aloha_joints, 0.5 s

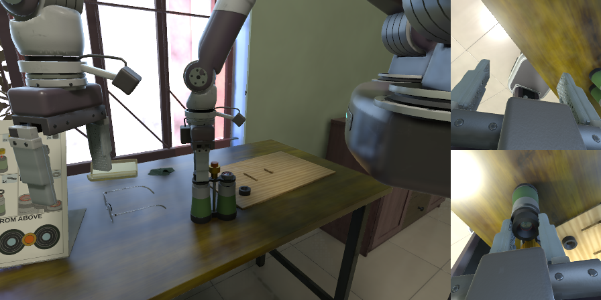R joints -27 50 21 83 0 26 -14, 445 6 127, 0 0 -100, 65 -76 0, 34. L joints 14 33 22 90 0 35 0, 464 291 226, 0 -1 -100, 25 -97 0, 94. Torso joints 783. Base. Camera 133 481 382, 44 -84 -33, -88 -47 3
[0.247, 0.576, 0.385, 1.575, 0.006, 0.612, 0.004, 1.00, -0.467, 0.871, 0.364, 1.451, 0.000, 0.458, -0.237, 0.37, 0.783, 0.000, 0.000, 0.000]

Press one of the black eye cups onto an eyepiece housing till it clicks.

[0.248, 0.568, 0.386, 1.581, 0.007, 0.612, 0.003, 1.00, -0.470, 0.848, 0.368, 1.470, 0.000, 0.459, -0.235, 0.26, 0.782, 0.000, 0.000, 0.000]
